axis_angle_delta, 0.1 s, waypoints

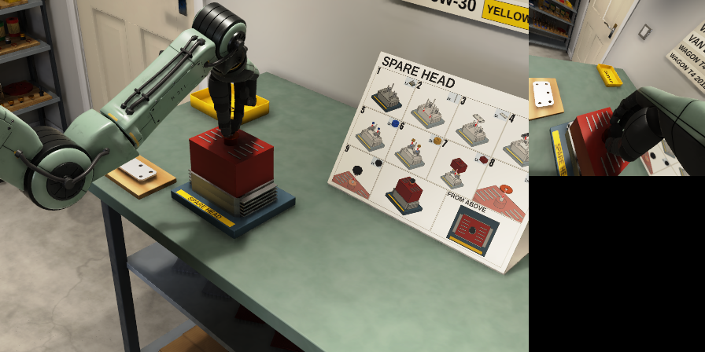R 728 166 188, 0 0 -100, 72 69 0, 26, tips 20 33 148, 31 78 149, 8 80 150, -14 51 68. Base. Camera 111 -810 785, 49 69 -53, 81 -58 0

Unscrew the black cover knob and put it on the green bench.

position: 0.3 0.0 0.3; rotation: 0.00 0.01 1.00 40.8; gripper: 1.2; thumb: 0.0 2.3 -0.7; index: -0.2 -0.9 -0.2; middle: -0.1 -1.4 -0.5; ring: 0.0 0.1 -0.1
base: 0.0 0.0 0.0
